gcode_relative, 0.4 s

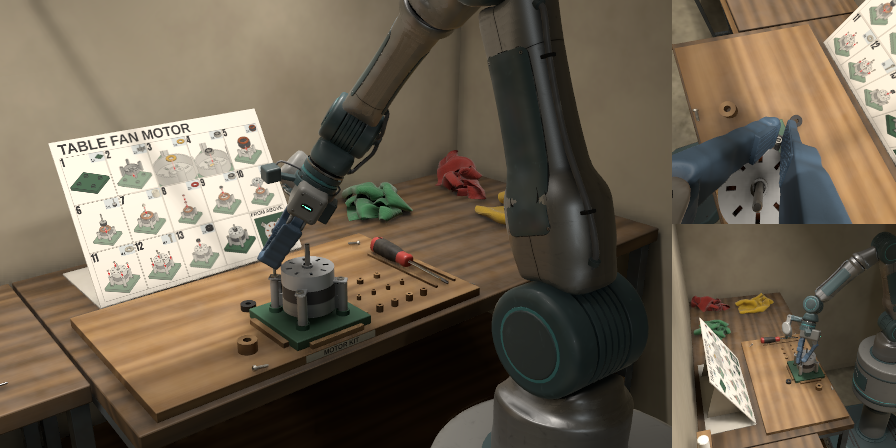R 526 102 119, 31 43 -85, 82 -57 1, 7. Base. Camera -441 611 579, 78 -51 -35, -56 -83 -2

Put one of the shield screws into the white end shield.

G91 G1 X0.8 Y0.5 Z-2.0 A0.1 B-0.2 C-0.1 S6.9
